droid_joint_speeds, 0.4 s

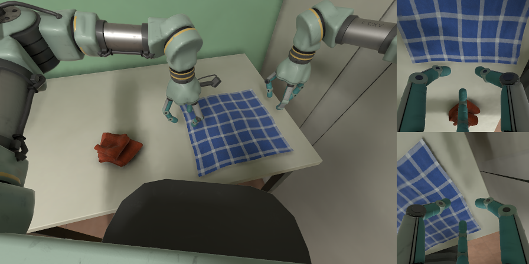R joints 101 34 -107 80 -109 98 -37, 579 -232 887, -1 0 -100, -64 -77 0, 54, tips 0 -35 146, 30 18 146, -30 17 146. L joints 99 25 -98 105 -115 101 -82, 467 77 891, 0 0 -100, -64 -77 0, 53, tips 0 35 146, 30 -17 146, -30 -17 146. Torso joints 283. Base. Camera 100 6 1309, 60 5 -80, 9 -100 0

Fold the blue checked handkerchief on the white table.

[-0.23, 0.03, 0.01, 0.05, -0.09, -0.23, 0.18, 0.62, 0.000, 0.000, 0.000, 0.000, 0.000, 0.000, 0.000, 0.000, 0.000, -0.23, -0.01, -0.11, -0.01, -0.17, -0.19, 0.10, 0.62, 0.000, 0.000, 0.000, 0.000, 0.000, 0.000, 0.000, 0.000, 0.000, 0.000, 0.000, 0.000, 0.000]
